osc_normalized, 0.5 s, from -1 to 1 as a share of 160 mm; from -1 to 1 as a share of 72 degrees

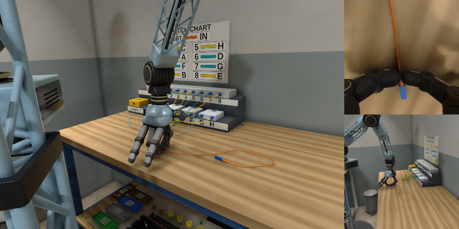R 341 -364 5, -3 4 -100, -76 64 5, 0, tips 0 -14 158, 30 125 156, 0 9 160, -30 125 157. Base. Camera -366 -271 347, 94 -19 -28, -21 -98 -4

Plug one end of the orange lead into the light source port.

[0.000, 0.000, 0.000, 0.000, 0.000, 0.000, 1.00, 0.000, 0.066, -0.051, 0.000, -0.043, 0.037, 0.000, -0.123, -0.089, 0.000, -0.047, 0.042, 0.000, 0.000, 0.000]
